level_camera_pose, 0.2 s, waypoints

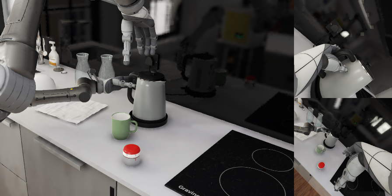R -23 228 851, 0 100 0, 42 0 91, 104, tips 9 -10 133, 25 112 135, 7 113 135, -11 113 131. L -33 507 1355, 90 0 -43, -43 0 -90, 80, tips 17 -44 136, 28 -141 118, 6 -139 129, -13 -130 126. Camera 661, 2 39 92, 100 -5 0
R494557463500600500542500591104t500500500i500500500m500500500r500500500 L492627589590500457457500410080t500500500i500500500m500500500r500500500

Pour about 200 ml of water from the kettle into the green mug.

L492627589590500457457500410041t512444469i501489489m498478486r495476483
